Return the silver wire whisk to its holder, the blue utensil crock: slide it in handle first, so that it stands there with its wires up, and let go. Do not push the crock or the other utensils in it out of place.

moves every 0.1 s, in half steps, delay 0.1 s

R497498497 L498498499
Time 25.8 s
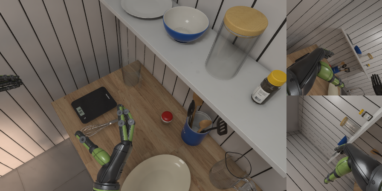C555 R479610307448484584584471547096t515488623i521606624m504606625r487607622l472604602e526685237 L382650358595491471470490405096t515512623i521394624m504394625r487393622l472396602e306723326

R497492497e500494500 L498492499
R496478499e500480500 L497480497e500482500
R498462499e498462493 L497462497e500466500
R497450497e497448480 L499450497e501454503
R496446499e495442473 L498448499e500450504
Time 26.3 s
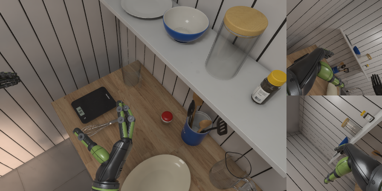C555 R479604307448484584584471547096t515488623i521606624m504606625r487607622l472604602e526681236 L382645358595491471470490405096t515512623i521394624m504394625r487393622l472396602e306719326

R496450499e496448481 L496452499e499454502
R498462499e503466510 L497462497e499462497
R497478497e507490543 L499478497e498478493
L498492499
R498498499
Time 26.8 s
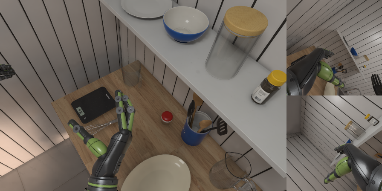C555 R479595307448484584584471547096t515488623i521606624m504606625r487607622l472604602e526670236 L382635357595491471470490405096t515512623i521394624m504394625r487393622l472396602e306708326

hold
hold
hold
R496498499
R492500503499496502500
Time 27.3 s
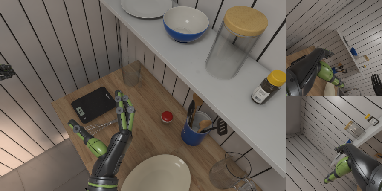C555 R479595307448484584584471547096t515488623i521606624m504606625r487607622l472604602e526670238 L382635357595491471470490405096t515512623i521394624m504394625r487393622l472396602e306708326

R484504509499488504500
R473506515497480507500
R464510521496472511500
R457512524494464515500
R448514525492456521500
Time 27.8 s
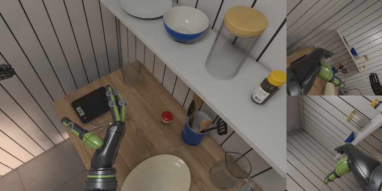C555 R473597311435482574576478561096t515488623i521606624m504606625r487607622l472604602e527671239 L382636358595491471470490405096t515512623i521394624m504394625r487393622l472396602e306708326

R441516527490450526500
R436514523490442532500e501522541
R435512518488438538500e499526547
R437508514485434546500e498526544
R441502510482428553500e496526545
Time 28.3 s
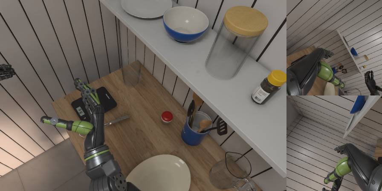C555 R456601316414464537539503592096t515488623i521606624m504606625r487607622l472604602e527676248 L382636358595491471470490405096t515512623i521394624m504394625r487393622l472396602e306708326

R450498509479426561500e493528547
R464494510475426565500e490530550
R479490516470426572500e486532553
R494492528466428579500e484534554
R508496541462430584500e482536553
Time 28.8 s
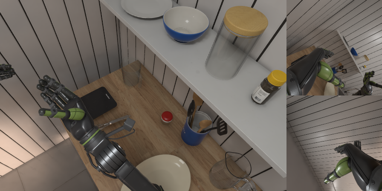C555 R448598319441419498462525589096t515488623i521606624m504606625r487607622l472604602e525683261 L382636358595491471470490405096t515512623i521394624m504394625r487393622l472396602e306708326

R520506559456432588500e477538555
R528522577452438591500e472538556
R532546596448444591500e473538549
R529570609444450592500e468536550
R520596617440456591500e467536547
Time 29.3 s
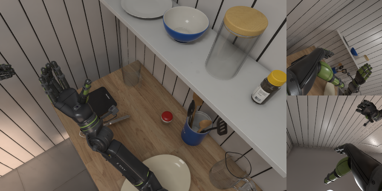C555 R458605341517405526410496544096t515488623i521606624m504606625r487607622l472604602e519693275 L382636358595491471470490405096t515512623i521394624m504394625r487393622l472396602e306708326

R508622619435464587500e463534546
R495644609433472581500e463532541
R479666595432480577500e461532541
R465676574431488568500e460530538
R456684554432494562500e461528534
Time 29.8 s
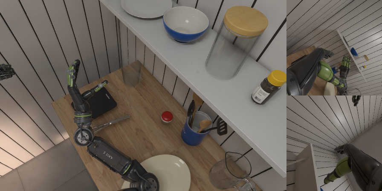C555 R459640370555461574419453535096t515488623i521606624m504606625r487607622l472604602e509702287 L382636358595491471470490405096t515512623i521394624m504394625r487393622l472396602e306708326

R450684530433498553500e461526530
R448676508434502543500e461524528
R447662488438506534500e462520526
R451646473445508526500e464518523
R455632461450510519500e467516519
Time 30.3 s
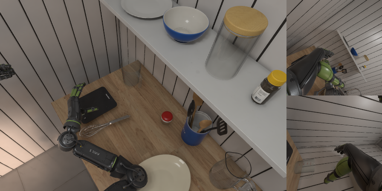C555 R444696376556540572445453569096t515488623i521606624m504606625r487607622l472604602e499709295 L382636358595491471470490405096t515512623i521394624m504394625r487393622l472396602e306708326

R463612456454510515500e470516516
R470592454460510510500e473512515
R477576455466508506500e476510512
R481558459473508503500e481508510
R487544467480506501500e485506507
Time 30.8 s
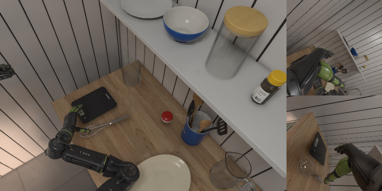C555 R436724364556568547455478587096t515488623i521606624m504606625r487607622l472604602e491713298 L382636358595491471470490405096t515512623i521394624m504394625r487393622l472396602e306708326

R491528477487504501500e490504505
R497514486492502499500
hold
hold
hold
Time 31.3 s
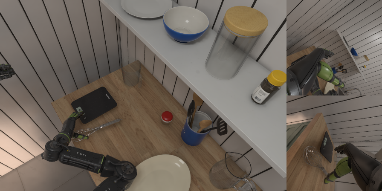C555 R434730359557572539457485589096t515488623i521606624m504606625r487607622l472604602e489714300 L382636358595491471470490405096t515512623i521394624m504394625r487393622l472396602e306708326

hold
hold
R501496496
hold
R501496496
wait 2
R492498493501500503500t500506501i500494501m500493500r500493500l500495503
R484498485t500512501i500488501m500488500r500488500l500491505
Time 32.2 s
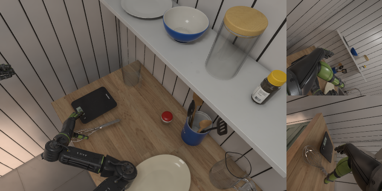C555 R434729359557572539457485589096t515488623i521606624m504606625r487607622l472604602e489714300 L382636358595491471470490405096t515512623i521394624m504394625r487393622l472396602e306708326

R476500478501498503500t500508501i500493501m500488500r500488500l501491504
R469504475501498503500t500505500i500495500m500495500r500495500l501496502
R471514476503498503500t500504500r500497500l500498501
R476524480502498505500t500519501i500490501m500497500
R486534486t500506501i500498500m500498500
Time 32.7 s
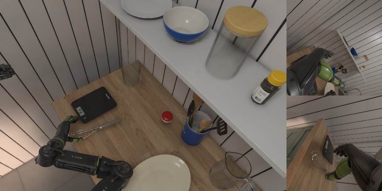C555 R428730355555573540457483589081t515499624i521595626m504594625r488594622l473596607e484718300 L382636358595491471470490405096t515512623i521394624m504394625r487393622l472396602e306708326

R496536494t501518499i500491500m500493499
R504536500t500491499i500503499m500501500
R507532503m500501500e511504489
R509528504e510502491
R507524503m500501500e507502492
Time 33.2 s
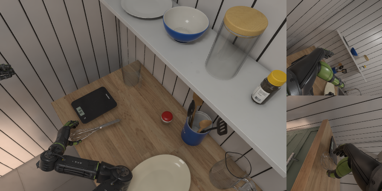C555 R426740353554574541457482588065t515510625i521589626m504591625r488593622l472594607e485721297 L382636358595491471470490405096t515512623i521394624m504394625r487393622l472396602e306708326

R506522502t500499500
R506514502
R504506500
hold
hold
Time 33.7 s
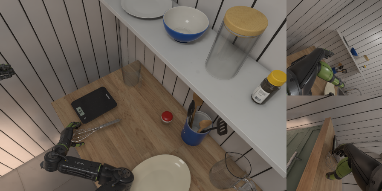C555 R427746354554574541457482588076t515501624i521592625m504592625r488593622l472594607e486722295 L382636358595491471470490405096t515512623i521394624m504394625r487393622l472396602e306708326

hold
Rt500511500i500487500m500488500r500488500l500489502
hold
Rt500511500i500488500m500488500r500488500l500487501
Rt500510500i500488500m500488500r500488500l500489500
Rt500510500i500491500m500488500r500488500l500489500
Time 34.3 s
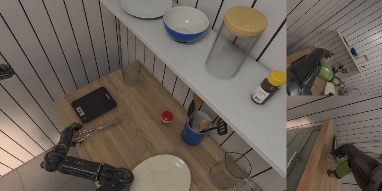C555 R427746354554574541457482588055t515511625i521580625m504582625r488582622l472583610e486722295 L382636358595491471470490405096t515512623i521394624m504394625r487393622l472396602e306708326

Rt500499500i500499500m500495500r500495500l500497500
Rt501516498i500493499m500500499
Rt503534492i499485496m500496497
Rt504545485i499478494m500491496
Rt504541487i499475494m500488497
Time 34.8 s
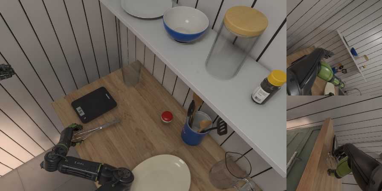C555 R427746354554574541457482588047t515515625i521578626m504576625r488572622l472575610e486722295 L382636358595491471470490405096t515512623i521394624m504394625r487393622l472396602e306708326

Rt504541486i499470493m501483496r500496500l500496500
Rt504540486i499469492
hold
hold
R503488499503502503500
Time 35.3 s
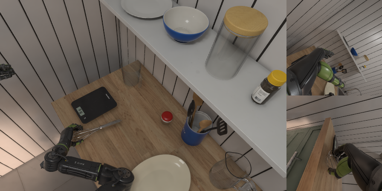C555 R427746354554574541457482588045t515517624i520579626m504577626r488568622l472571610e486722295 L382636358595491471470490405096t515512623i521394624m504394625r487393622l472396602e306708326

R504478500505506508500
R509466499506508513500
R513458501509510516500
R524456505512516519500
R535458509514520520500
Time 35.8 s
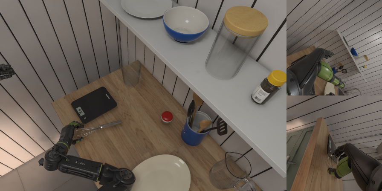C555 R429738355548577542465473590045t515517624i520579626m504577626r488568622l472571610e487722294 L382636358595491471470490405096t515512623i521394624m504394625r487393622l472396602e306708326

R545462511516520521500
R550462510517520523500e529492481
R551464511517522523500e528490483
R553464512517522522500
R556466511517522522500
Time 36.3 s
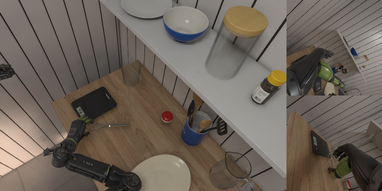C555 R441729359540580544491455589045t516517624i520579626m504577626r488568622l472571610e493720290 L382636358595491471470490405096t515512623i521394624m504394625r487393622l472396602e306708326

R557466509518522520500
R557464507518524520500
R557462507518524520500
R560462506518522520500
R560460506519522518500e523488485
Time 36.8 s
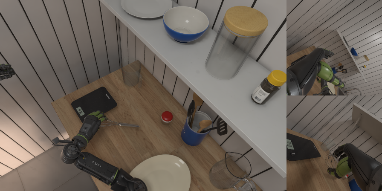C555 R456720362534580550519442579045t516517624i520579626m504577626r488568622l472571610e499720284 L382636358595491471470490405096t515512623i521394624m504394625r487393622l472396602e306708326

R559456503519524518500e519486490
R559452501520524516500
R561448498520524516500
R557444496520524514500t502541486
R556440493520524514500
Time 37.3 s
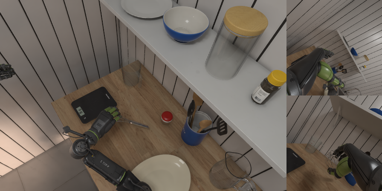C555 R472708363533576556545435561045t516517624i520579626m504577626r488568622l472571610e504717280 L382636358595491471470490405096t515512623i521394624m504394625r487393622l472396602e306708326

R557440492519524512500
R557438490521524512500e511482504
R556434487521524512500e511480506
R555434485522524510500e508482507
R553434484522524510500e505482508
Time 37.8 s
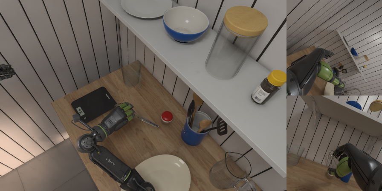C555 R488691361537569562564433537045t515517624i520579626m504577626r488568622l472571610e507713281 L382636358595491471470490405096t515512623i521394624m504394625r487393622l472396602e306708326

R552436481522524510500e505482510
R552434477522524510500
R552436475522524510500
R551438472522524510500
R550442470522524509500
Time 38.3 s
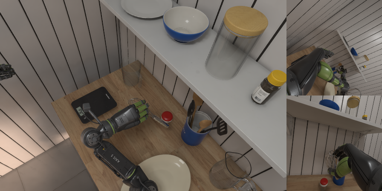C555 R503674356545560566576436507045t515517624i520579626m504577626r488568622l472571610e508708283 L382636358595491471470490405096t515512623i521394624m504394625r487393622l472396602e306708326

R549444467524522509500
R550450465524522509500e512482496
R545456466522520509500e510484497
R540464468521518506500e500500500
R534474472519516505500e489514506
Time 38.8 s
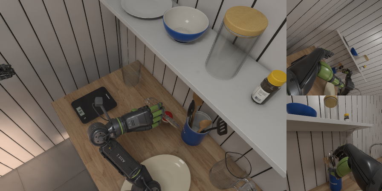C555 R516661348553550568580444479045t515517624i520579626m504577626r488568622l472571610e510704283 L382636358595491471470490405096t515512623i521394624m504394625r487393622l472396602e306708326

R526482476516514504500e481524510
R520486480514510503500e482524508
R515492484510508502500e485518507
R511494489506506500500t502541486i500471492m501483494e487514506
R505496493e492508505
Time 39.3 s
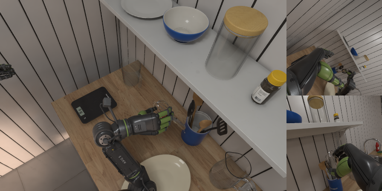C555 R523658344558544568579451464045t515517624i520579626m504577626r488568622l472571610e507709285 L382636358595491471470490405096t515512623i521394624m504394625r487393622l472396602e306708326

hold
hold
hold
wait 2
R497498497t505541486
hold
